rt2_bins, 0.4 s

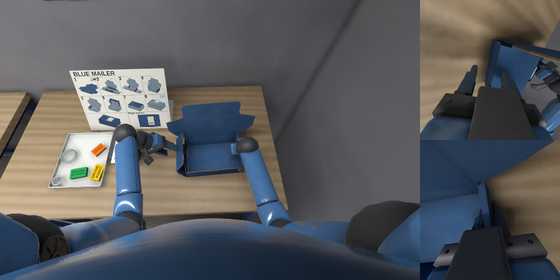R 506 -150 21, 40 2 -92, 7 -100 1, 22. L 476 162 94, 10 -56 -82, 5 -82 57, 56. Base. Head -2 61. Camera 88 -2 877, 49 -2 -87, -3 -100 0

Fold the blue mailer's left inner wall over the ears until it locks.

0 128 128 128 128 128 128 195 134 89 123 128 130 127 155 128 128 128 128 128
